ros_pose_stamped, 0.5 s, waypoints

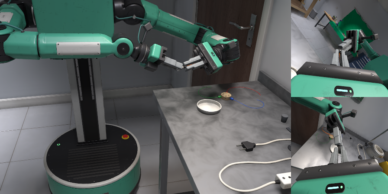R 496 347 992, 2 91 -41, 78 25 58, 10. L 488 385 987, 36 -93 -9, -71 -34 62, 8. Camera 1351 75 1369, -86 16 -49, 19 98 0
right_pose: {position: {x: 0.4965, y: 0.3474, z: 0.9924}, orientation: {x: -0.367, y: -0.756, z: -0.492, w: 0.225}}
right_gripper: {position: 0.0098}
left_pose: {position: {x: 0.4876, y: 0.3852, z: 0.9870}, orientation: {x: 0.714, y: -0.192, z: 0.399, w: 0.543}}
left_gripper: {position: 0.0076}

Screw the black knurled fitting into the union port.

right_pose: {position: {x: 0.4965, y: 0.3473, z: 0.9922}, orientation: {x: -0.368, y: -0.756, z: -0.492, w: 0.225}}
right_gripper: {position: 0.0004}
left_pose: {position: {x: 0.4875, y: 0.3854, z: 0.9872}, orientation: {x: 0.525, y: -0.521, z: 0.615, w: 0.272}}
left_gripper: {position: 0.0052}
